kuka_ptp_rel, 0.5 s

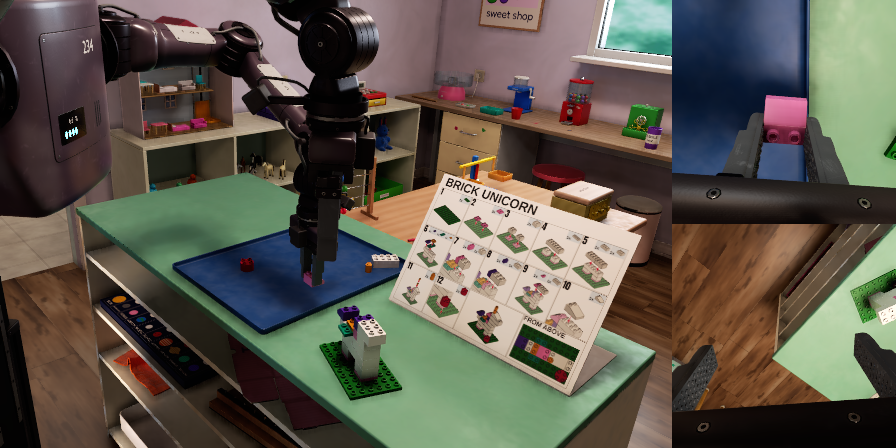R joints 132 30 -122 100 -76 33 154, 488 -153 378, 0 0 -100, 0 100 0, 110. L joints 86 56 -117 98 -60 -6 -11, 440 297 78, 0 0 -100, 61 -79 0, 30. Torso joints 875. Base. Camera 509 -782 644, -2 92 -38, 100 4 5

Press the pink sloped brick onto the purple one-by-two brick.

R: PTP_REL {A1 0.05, A2 0.07, A3 0.04, A4 0.13, A5 -0.02, A6 -0.03, A7 0.07}
L: PTP_REL {A1 -0.80, A2 -9.51, A3 7.29, A4 -3.68, A5 -6.77, A6 1.41, A7 26.75}
L: GRIP(0.4)
